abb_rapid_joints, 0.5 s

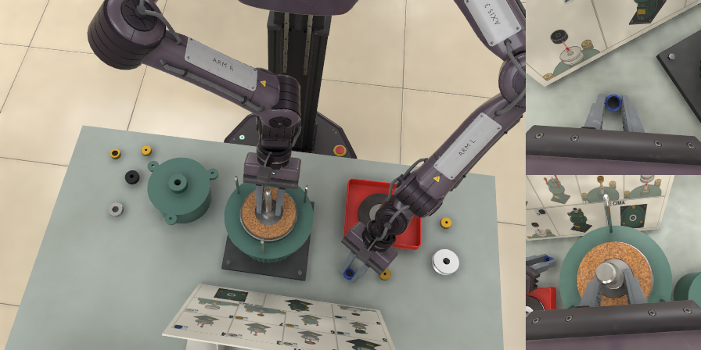R joints 94 1 -127 102 -58 -34 9, 454 6 177, 51 1 -86, 1 -100 0, 29. L joints 60 44 -114 78 -11 -10 -98, 522 208 17, 41 -28 -87, -57 -82 0, 23. Torso joints 856. Base. Camera 842 75 1178, -42 -8 -90, -16 99 -2
T_ROB_R: MoveAbsJ [94.0,1.3,-127.1,102.2,-57.6,-33.9,9.1], vmax, fine, tool0;
T_ROB_R: g_MoveTo 29.2;
T_ROB_L: MoveAbsJ [59.8,44.3,-113.8,77.7,-11.0,-9.7,-97.7], vmax, fine, tool0;
T_ROB_L: g_MoveTo 22.7;
Set_torso [856.0];
Set_base [0.0,0.0,0.0];

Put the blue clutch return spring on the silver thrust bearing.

T_ROB_R: MoveAbsJ [94.0,1.5,-126.9,102.2,-57.4,-33.2,8.7], vmax, fine, tool0;
T_ROB_R: g_MoveTo 18.8;
T_ROB_L: MoveAbsJ [59.8,44.2,-113.7,77.7,-11.1,-9.9,-97.6], vmax, fine, tool0;
T_ROB_L: g_MoveTo 10.4;
Set_base [-0.1,-0.1,0.0];
